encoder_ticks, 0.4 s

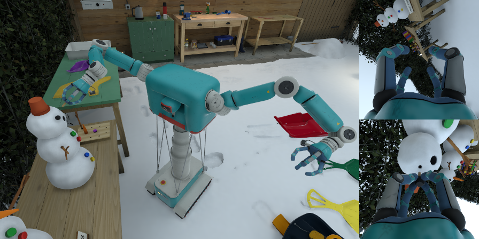R joints 117 82 -94 123 57 -68 21, 547 -299 508, 86 -11 -49, 34 85 41, 14, tips 0 -13 122, 14 0 122, 0 15 122, -14 0 123. L joints 44 135 -117 72 36 93 72, 151 712 417, 82 -39 -42, -49 -11 -86, 56, tips 0 34 123, 34 0 123, 0 -35 123, -35 0 123. Torso joints 384. Base. Camera 835 623 1028, -62 -48 -62, -62 79 1
3379,2986,979,3448,2697,1278,2289,14,0,-13,122,14,0,122,0,15,122,-14,0,123,2547,3579,722,2863,2459,3104,2873,56,0,34,123,34,0,123,0,-35,123,-35,0,123,384,0,0,2048

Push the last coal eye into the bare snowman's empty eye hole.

3349,2962,972,3412,2668,1304,2292,0,0,15,101,-24,0,88,-1,-23,88,26,0,85,2547,3578,722,2863,2459,3104,2873,56,0,34,123,34,0,123,0,-35,124,-35,0,123,384,0,0,2048
